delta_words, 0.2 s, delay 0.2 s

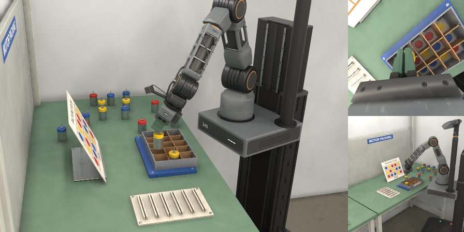R -39 626 1353, -48 86 14, 26 -1 96, 2. Base. Camera 770, 1 40 92, 100 -3 0

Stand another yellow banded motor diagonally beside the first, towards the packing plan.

R right 1 down 4 tipaway 0 close 2 B500500500
